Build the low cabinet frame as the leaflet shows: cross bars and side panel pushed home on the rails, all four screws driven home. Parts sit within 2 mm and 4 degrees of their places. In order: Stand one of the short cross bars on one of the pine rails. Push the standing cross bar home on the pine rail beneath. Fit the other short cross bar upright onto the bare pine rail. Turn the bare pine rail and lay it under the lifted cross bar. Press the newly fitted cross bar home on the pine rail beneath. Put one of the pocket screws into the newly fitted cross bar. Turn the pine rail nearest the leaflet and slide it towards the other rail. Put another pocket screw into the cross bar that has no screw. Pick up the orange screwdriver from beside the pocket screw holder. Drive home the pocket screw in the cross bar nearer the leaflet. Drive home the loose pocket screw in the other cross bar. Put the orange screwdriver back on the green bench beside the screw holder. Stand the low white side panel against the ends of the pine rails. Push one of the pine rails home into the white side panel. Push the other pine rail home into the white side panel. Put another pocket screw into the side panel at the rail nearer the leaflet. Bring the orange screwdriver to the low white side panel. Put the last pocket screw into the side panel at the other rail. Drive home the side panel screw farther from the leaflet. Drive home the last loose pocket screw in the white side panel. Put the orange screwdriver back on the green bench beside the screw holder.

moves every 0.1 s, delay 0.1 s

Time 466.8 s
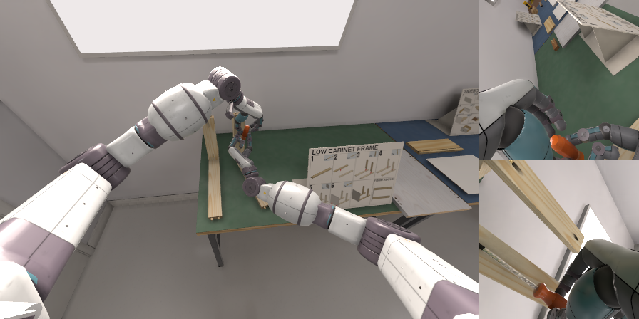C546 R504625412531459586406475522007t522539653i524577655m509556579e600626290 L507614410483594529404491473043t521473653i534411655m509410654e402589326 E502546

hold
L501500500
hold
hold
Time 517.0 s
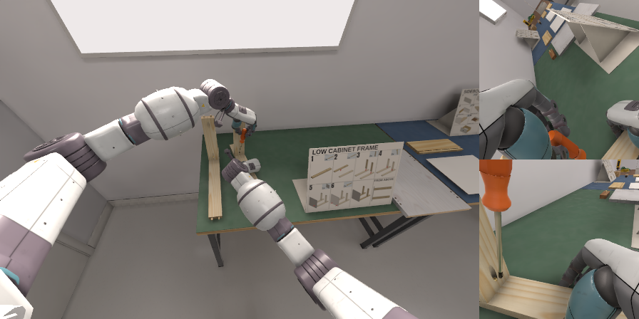C546 R508677407480583552594501534034t522520653i522594654m509555579e557649275 L504622413492594534402499480010t521456652i536425655m508426653e392579325 E502546

L497507507t504476491i495515495m500512495
Lt503482494i496512496m500509497
L500500500501500500500t503484494i496511496m500508496
hold
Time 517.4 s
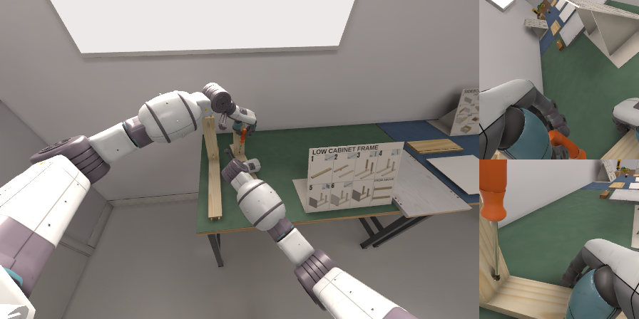C546 R508677407481583552594501534034t522521653i522594654m509555579e557648275 L503625416492594534403501475011t521456652i536424655m508426654e393580325 E502546

Lm500508496
L500500501501500500500
L499502501503500499500
L498504501505500498500
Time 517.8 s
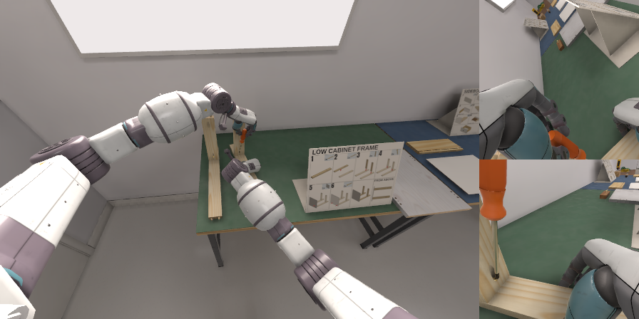C546 R508677407480583552594501534034t522520653i522594654m509555579e557648275 L503625416492593535403501475011t521456652i536424655m508426653e392580325 E502546

L498506502
L499504504502501499500
L500502504
L501501501501500500500t501484495
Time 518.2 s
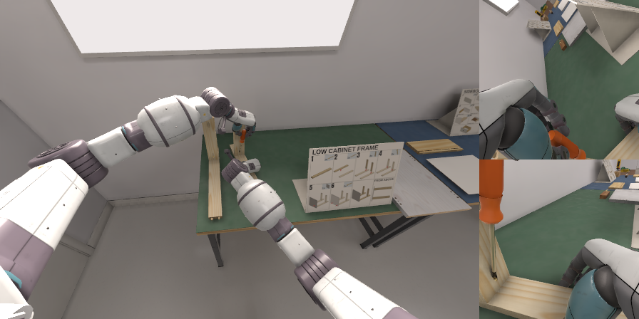C546 R508677407481583552594501534034t522521653i522594654m509555579e558649275 L503626417493592539403504475011t521456652i536424655m508426653e391582324 E502546

hold
hold
hold
L499501502499500500500
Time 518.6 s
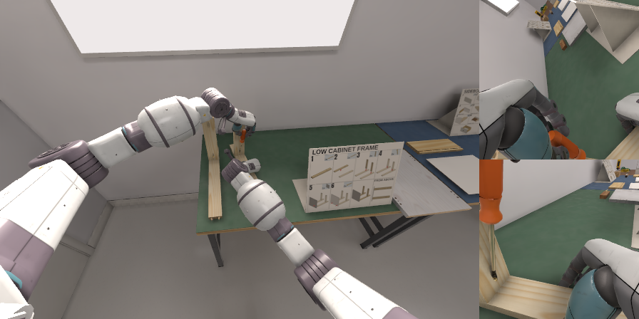C546 R508677407480583552594501534034t522520653i522594654m509555579e557648275 L503627418493591540403504475011t521456652i535424655m508426653e391583323 E502546

L498502503
L498503503499500499500
L499504502
L499505502
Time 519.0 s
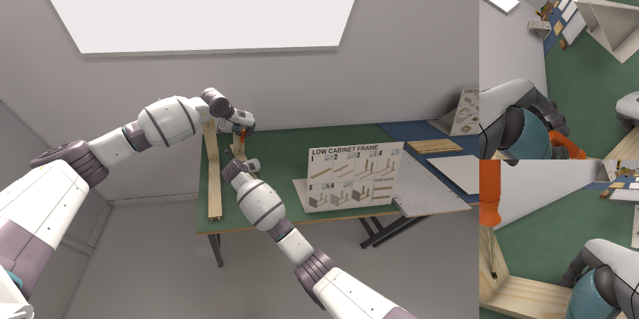C546 R508677407480583552594501534034t522520653i522594654m509555579e557648275 L503628418494592539403504475011t521457652i535424655m508426653e391583323 E502546

L499505501500501500500
L499506501499505502500t501482494i497512496
L499507502498510504500t502479492i496514495m500510496
L499507503498516506500t502476491i496515495m500511496
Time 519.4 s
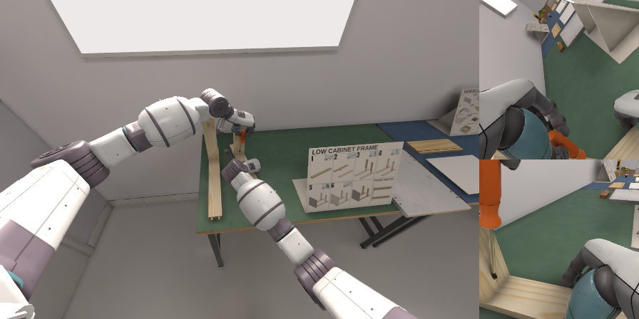C546 R508678408481583552594500534034t522521653i522594654m509555579e557649275 L503628419495592539402503479011t521456652i536424655m508426653e392583324 E502546

L499507504497523508500t503475490i496516494m500511495
L498506504495530511500
L498506505494536513500
L500506505494538514500
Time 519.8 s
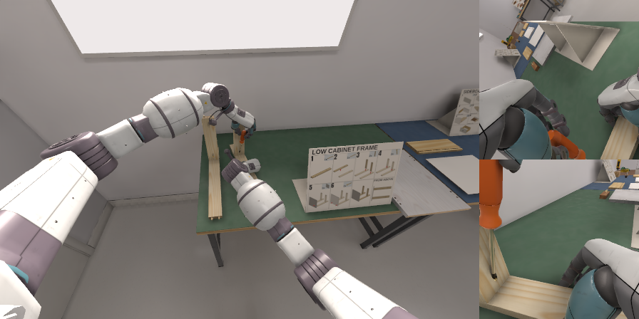C546 R508678408481583552594500534034t522521653i522594654m509555579e557648275 L503628419497593537401492514010t521456652i536424655m507426653e397579328 E502546

L501506505494539514500
L501506504495539514500
L500506504495539514500t498477491i496518494
L500506504494539515500
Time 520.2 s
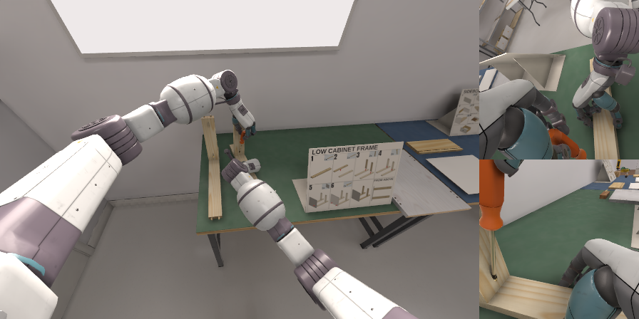C546 R508678407481583552594500534034t522520653i522594654m509555579e557649275 L503628420499595532425478562010t525455651i536422655m507427653e414572337 E502546

L501506504494539515500
L502507503495539515500
L501507503495537514500t496477491m501510496
L500506503497525510500
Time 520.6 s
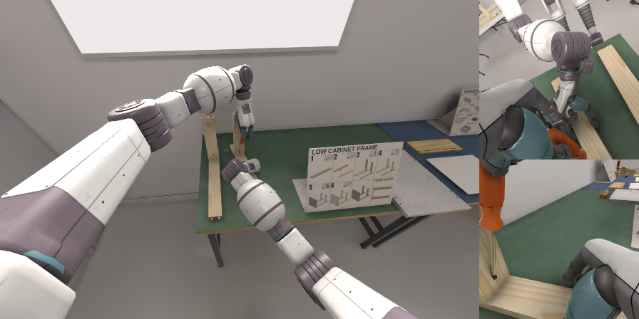C546 R508678407481583552594500534034t522520653i522594654m509555579e557648275 L504628420498596526472474592010t524455651i536422655m507427653e436564343 E502546

hold
L497506503500502503500
hold
Lt505476491m500513494
